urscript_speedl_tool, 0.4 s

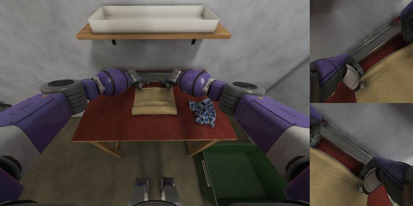R 93 552 528, 0 100 2, 0 -2 100, 16, tips 14 30 124, 21 60 126, 4 61 125, -13 64 121. L -103 552 526, 0 100 2, 0 2 -100, 17, tips 15 -30 124, 21 -62 125, 4 -61 125, -12 -59 122. Base. Head 0 54. Camera 567, 0 81 58, 100 0 0

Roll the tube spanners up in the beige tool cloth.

speedl(in_tool([-0.001, -0.012, 0.000, 0.00, 0.00, 0.00]), a=5) # right
rq_move(252) # right
set_thumb([0.001, 0.013, 0.000]) # right
set_index([0.000, -0.019, -0.002]) # right
set_middle([0.000, -0.015, 0.000]) # right
set_ring([0.000, -0.012, 0.000]) # right
speedl(in_tool([0.000, 0.013, 0.000, 0.00, 0.00, 0.00]), a=5) # left
rq_move(246) # left
set_thumb([0.000, -0.013, 0.000]) # left
set_index([0.000, 0.017, 0.000]) # left
set_middle([0.000, 0.015, 0.000]) # left
set_ring([0.000, 0.018, -0.001]) # left
set_base([0.000, 0.000, 0.000])
set_head([0.00, 0.00])
